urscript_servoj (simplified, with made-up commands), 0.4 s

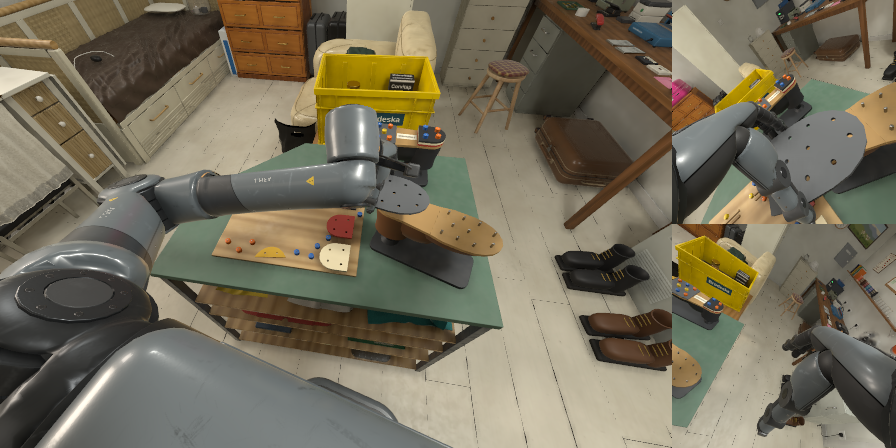R joints 62 90 -13 111 92 -100 38, 505 -335 1282, 0 0 -100, 100 0 0, 96, tips 17 -13 122, 29 106 123, 6 107 125, -18 107 121. L joints 42 53 -47 131 32 -86 71, 537 84 970, 8 -7 -99, -100 4 -8, 96, tips 19 25 116, 28 -92 127, 6 -91 124, -16 -86 123. Torso joints 617. Base. Head 21 53. Camera 120 27 1364, 57 22 -79, 36 -93 0
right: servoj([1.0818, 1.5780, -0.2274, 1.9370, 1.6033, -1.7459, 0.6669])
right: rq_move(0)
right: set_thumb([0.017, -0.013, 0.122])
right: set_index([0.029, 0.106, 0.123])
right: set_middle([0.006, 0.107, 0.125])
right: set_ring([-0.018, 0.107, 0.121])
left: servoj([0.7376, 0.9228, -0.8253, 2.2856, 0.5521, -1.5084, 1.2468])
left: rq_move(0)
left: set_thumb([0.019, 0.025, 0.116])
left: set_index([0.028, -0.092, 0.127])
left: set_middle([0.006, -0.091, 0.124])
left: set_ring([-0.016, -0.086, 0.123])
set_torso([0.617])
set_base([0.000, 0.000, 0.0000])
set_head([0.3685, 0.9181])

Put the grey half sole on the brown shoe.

right: servoj([1.0776, 1.5799, -0.2246, 1.9381, 1.6053, -1.7434, 0.6670])
left: servoj([0.9390, 0.6552, -0.9556, 2.0987, 0.5199, -1.5782, 1.2851])
left: rq_move(28)
left: set_thumb([0.017, 0.019, 0.118])
left: set_index([0.027, -0.089, 0.128])
left: set_middle([0.006, -0.085, 0.124])
left: set_ring([-0.015, -0.079, 0.123])
set_base([0.000, 0.000, 0.0003])
